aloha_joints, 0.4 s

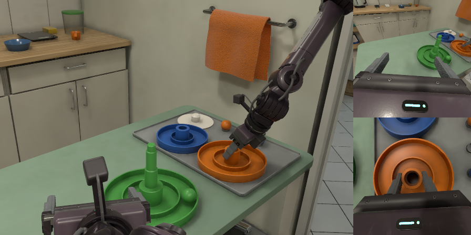R joints 7 80 -67 113 -5 -48 -61, 338 -400 46, 41 -27 -87, -55 -84 0, 45. L joints 33 56 -57 91 -19 24 -137, 562 118 227, 43 -85 -29, -90 -44 -5, 110. Torso joints 844. Base. Camera 381 540 573, 12 -90 -42, -99 -15 4
[0.581, 0.970, -1.000, 1.594, -0.339, 0.423, -2.384, 1.00, 0.129, 1.404, -1.167, 1.980, -0.090, -0.841, -1.071, 0.41, 0.844, 0.000, 0.000, 0.000]

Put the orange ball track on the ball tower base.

[0.581, 0.969, -1.000, 1.593, -0.339, 0.423, -2.384, 1.00, 0.187, 1.511, -1.092, 2.134, -0.270, -0.839, -1.005, 0.31, 0.844, 0.000, 0.000, 0.000]
